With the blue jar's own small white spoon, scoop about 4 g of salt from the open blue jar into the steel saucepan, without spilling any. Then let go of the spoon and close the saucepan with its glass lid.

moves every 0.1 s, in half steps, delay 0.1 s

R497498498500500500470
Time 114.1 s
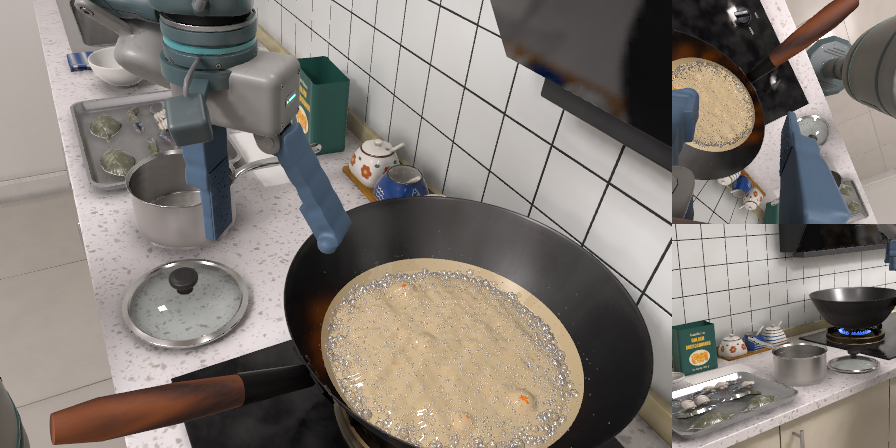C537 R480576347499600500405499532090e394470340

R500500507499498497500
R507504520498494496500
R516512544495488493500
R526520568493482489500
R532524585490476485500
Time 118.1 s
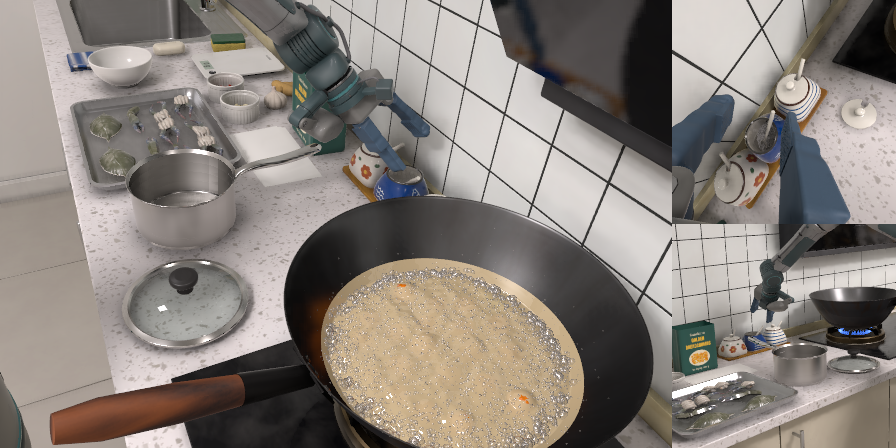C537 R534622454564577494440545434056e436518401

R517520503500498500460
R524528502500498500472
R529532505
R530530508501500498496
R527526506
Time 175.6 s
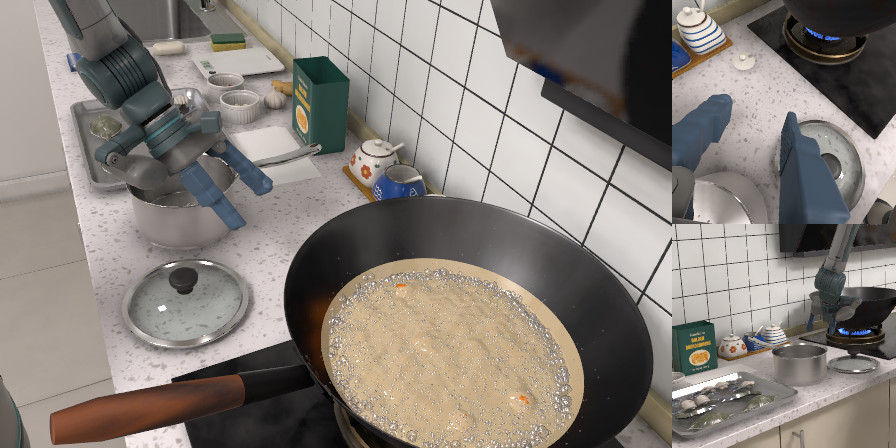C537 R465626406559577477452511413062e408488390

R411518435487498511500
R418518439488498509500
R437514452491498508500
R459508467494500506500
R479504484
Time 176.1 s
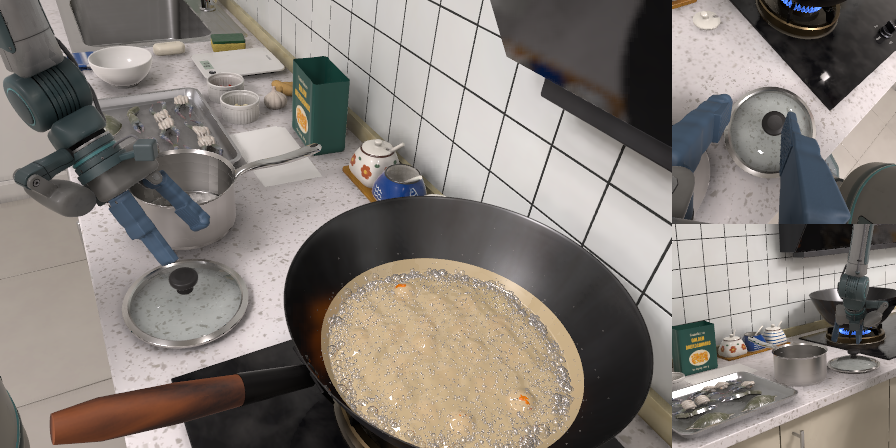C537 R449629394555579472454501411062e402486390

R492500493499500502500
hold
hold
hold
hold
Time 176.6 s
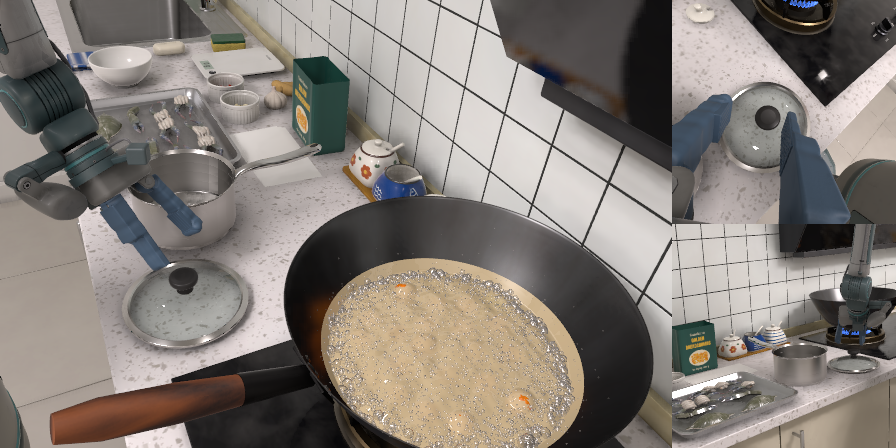C537 R449629394555579472454501411062e402486390

R500500500
hold
hold
hold
R502508497500500500494
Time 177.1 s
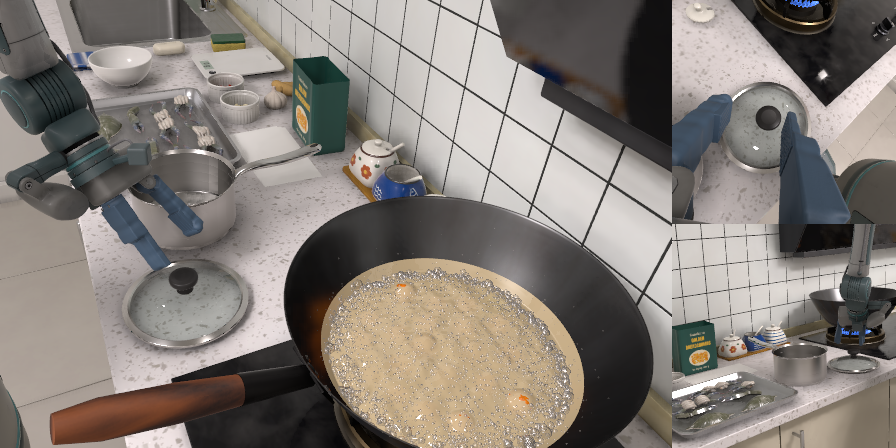C537 R449630394555579472454501411062e402486391

R506518494
R510532490
R514542487498500499500
R516542488498500499496
R514534492
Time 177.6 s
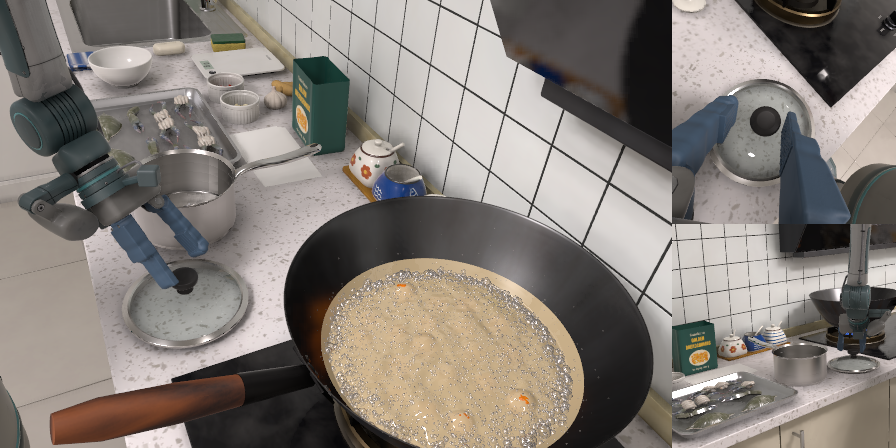C537 R453640392555579471454499411052e409494397

R509520496
R504510498
R503506499
hold
hold
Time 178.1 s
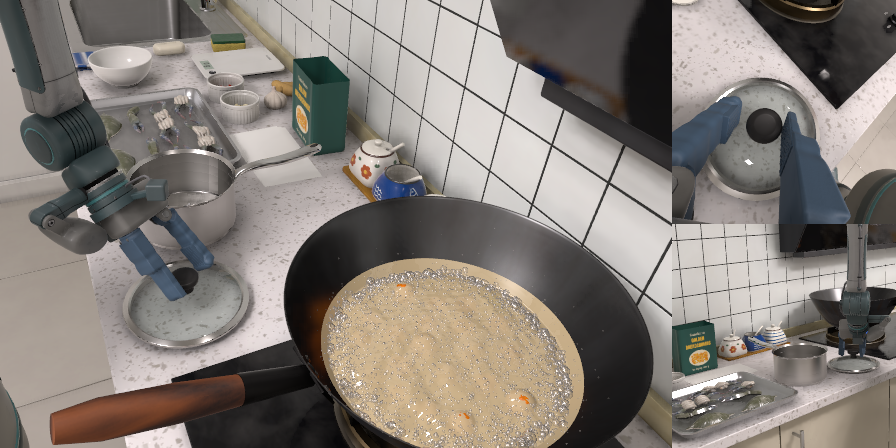C537 R453641391555578471454500411052e412496399

R503506499500500500460
R503506499500500500460
R503506499502500501460
hold
R501506498501500498490
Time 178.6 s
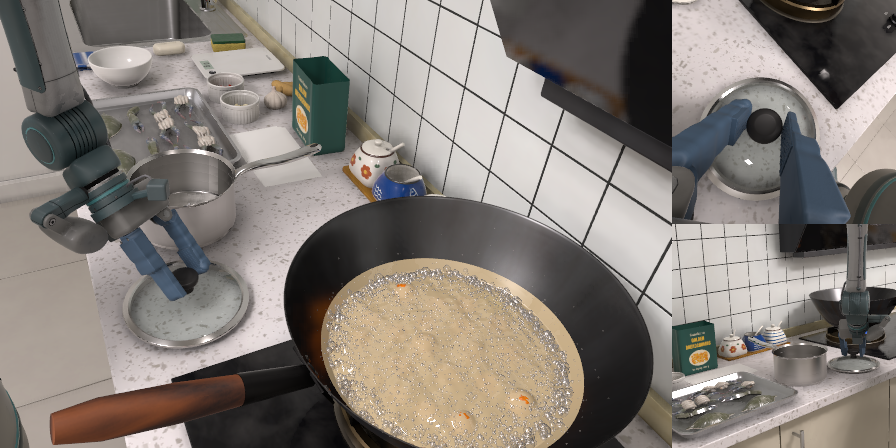C537 R454641392554579471454499411039e412496399

R501506498501500498490
R504504500503502499490
R511498504503500499490
R525488510
R535470516503498499500
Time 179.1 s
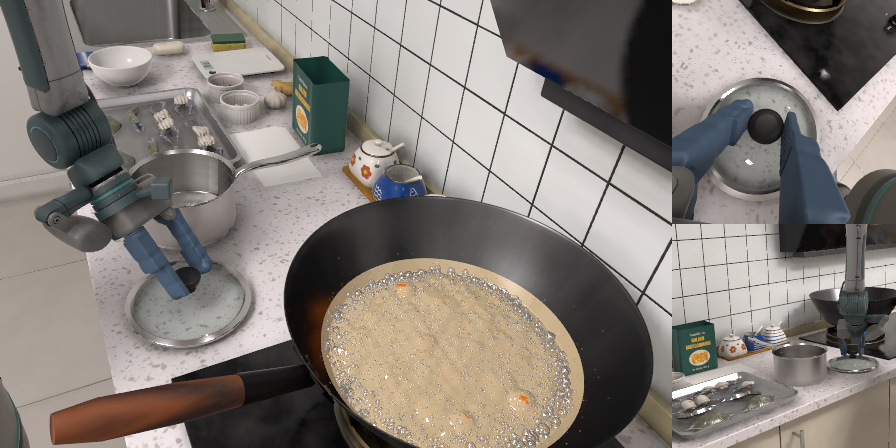C537 R457640393554579471454499411039e412496398

R536446518503492499500
R528424519503484499500
R521408516503476499500
R512400516501470498500
R505408524499468497500
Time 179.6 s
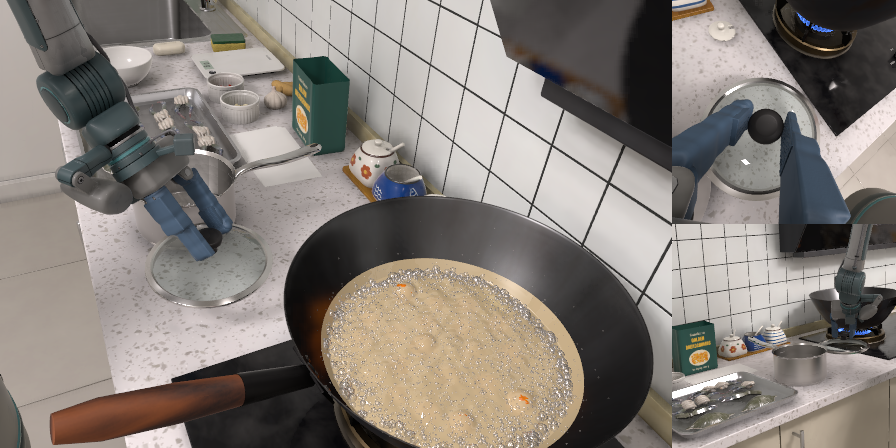C537 R464619398559579483473500404039e405482380

R494430538499466497500
R486458557500466500500
R477482568500464500500
R471494574500462500500
R469498574501462498500
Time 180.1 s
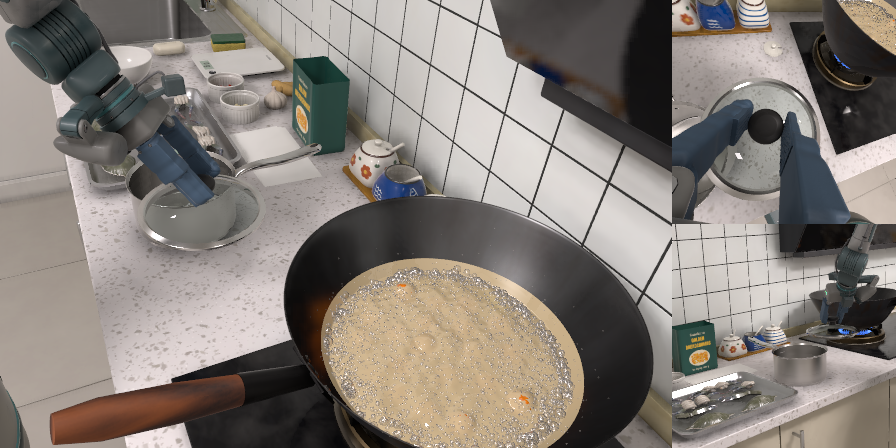C537 R460612413561579501502499400039e396476374

R468500576503464499500
R468500576502462501500
R469500574502464501500
R472500572502468501500
R476504569502476501500
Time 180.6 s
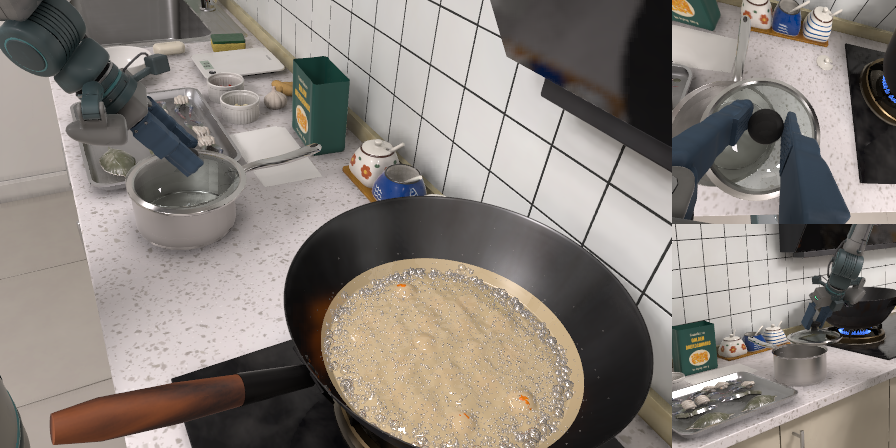C537 R452613434558579521534500406039e394478379

R480508562500486500500
R485508549500492500500
R491504532
R494500515
R497496505
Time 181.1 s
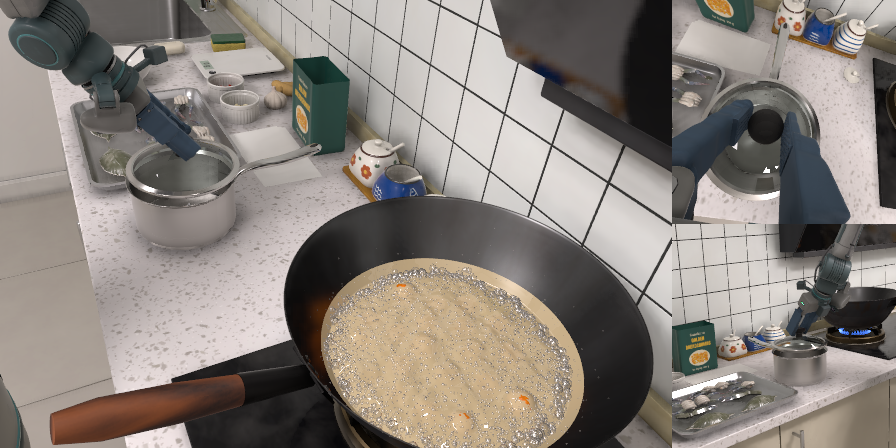C537 R449615445556579525541499409039e394481385

hold
hold
hold
hold
R498504496
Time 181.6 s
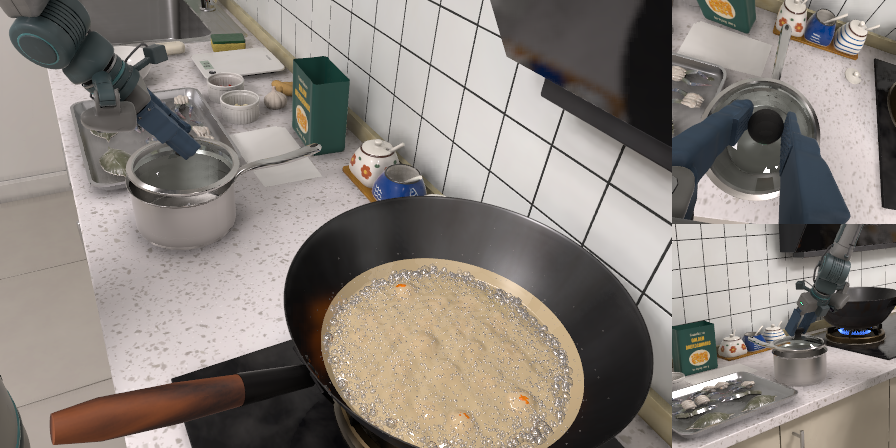C537 R449615446556579525541500409039e394481385

R497510494
R494516494
R494518494
R496514495
R498508496
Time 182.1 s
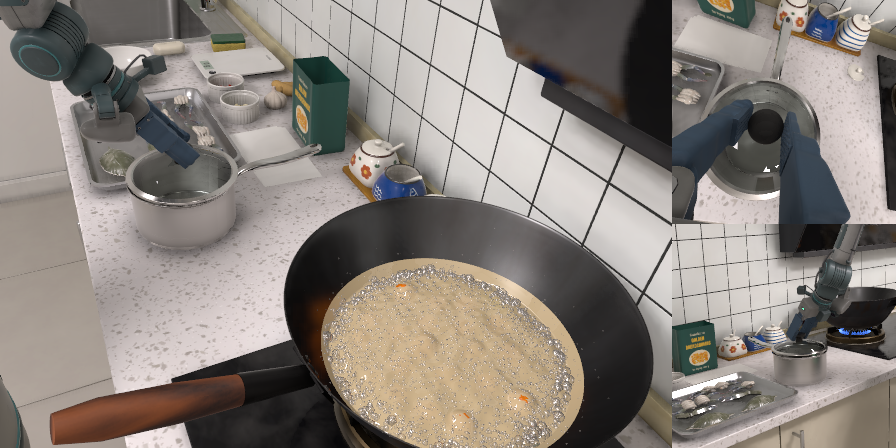C537 R448619445556579525541500409039e395483389

hold
hold
hold
R501502498500502500517
hold
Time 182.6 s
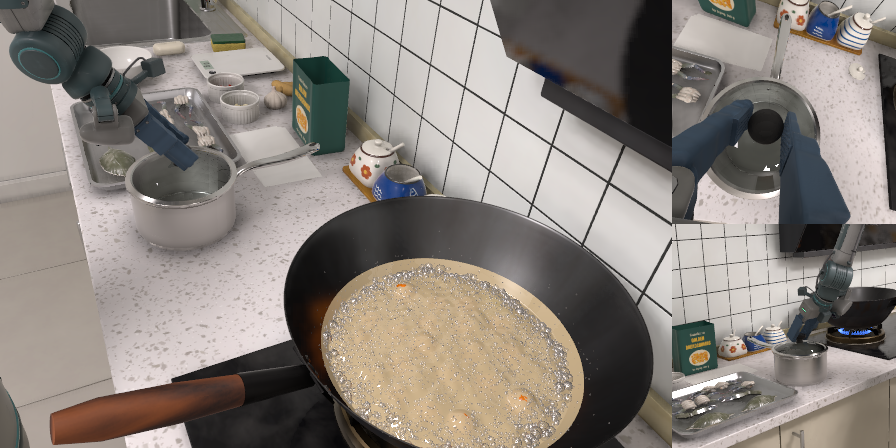C537 R448620445556579525541500409040e395483389

hold
hold
R501500498502500501504
R499494497
R497486494500500500500
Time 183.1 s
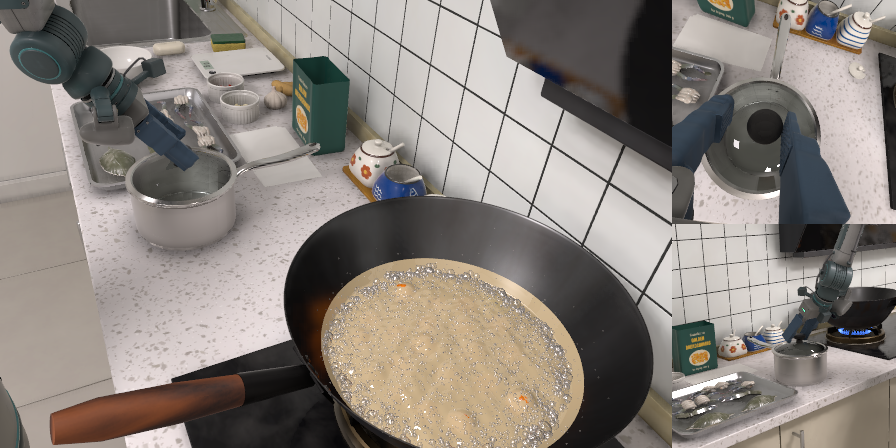C537 R448619445556579525541501409060e395483388

R488468489
R477450484
R463432481
R454424480
R450420478
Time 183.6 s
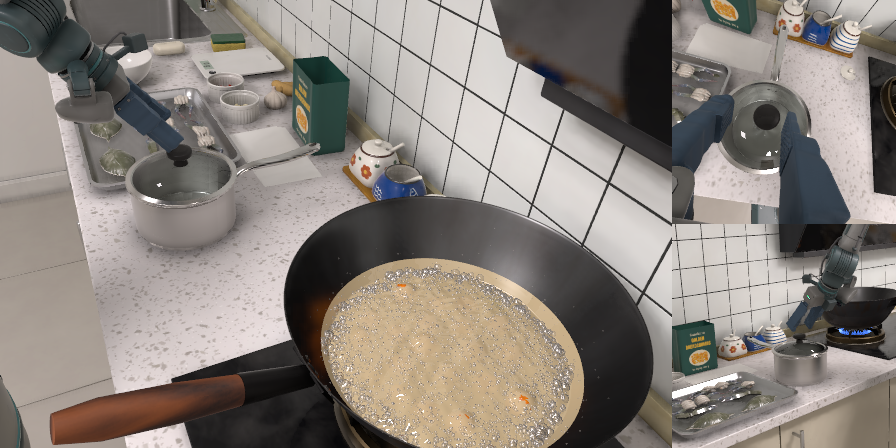C537 R441606441556579525541500409060e387475375

R454424480
R465442484
R477462491
R489482496
hold
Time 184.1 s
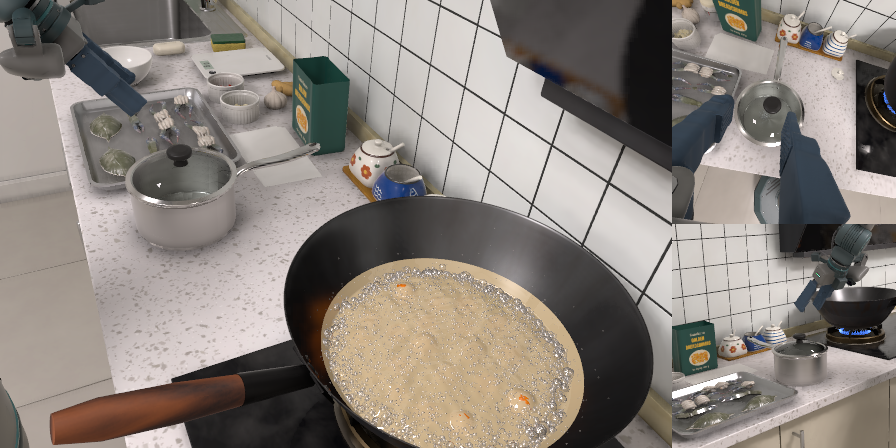C537 R432593438556579525541500409060e380470361

R499498497
hold
hold
hold
hold
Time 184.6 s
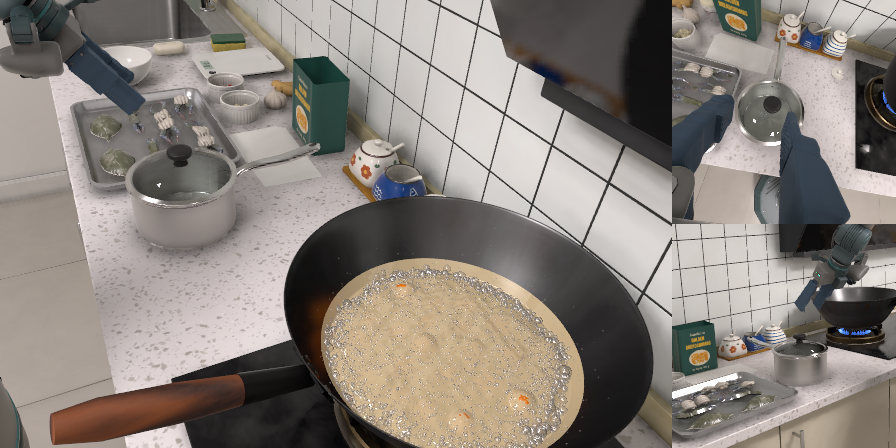C537 R432593438556579525541500409060e380470360

hold
hold
hold
hold
hold
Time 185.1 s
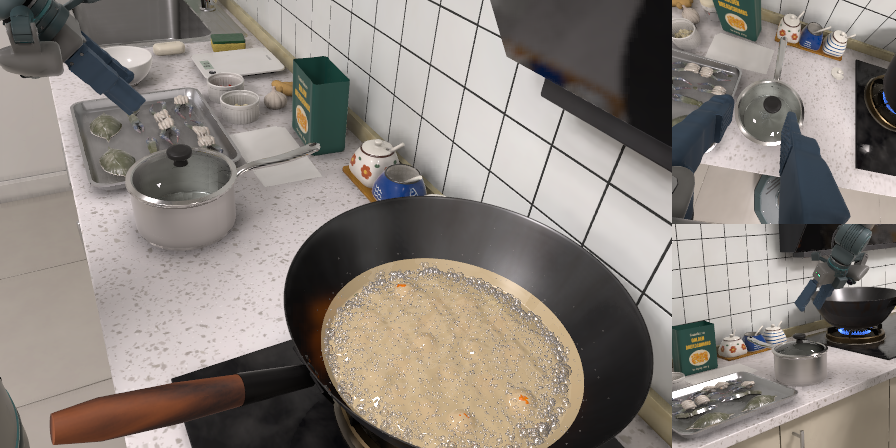C537 R432593438556579525541500409060e380470360

hold
hold
hold
hold
hold
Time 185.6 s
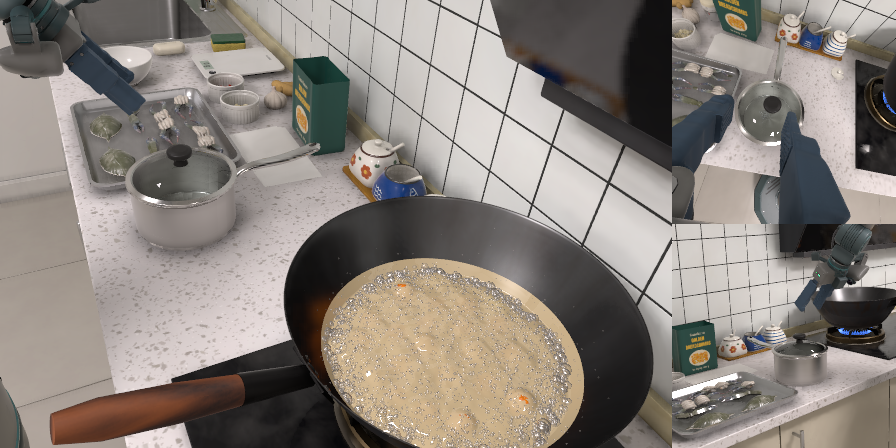C537 R432593438556579525541500409060e380470360

hold
hold
hold
hold
hold
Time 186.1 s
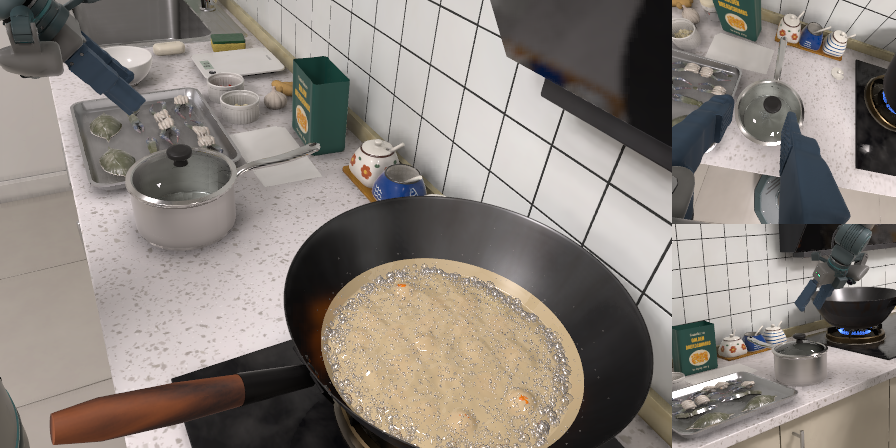C537 R432593438556579525541500409060e380470360

done
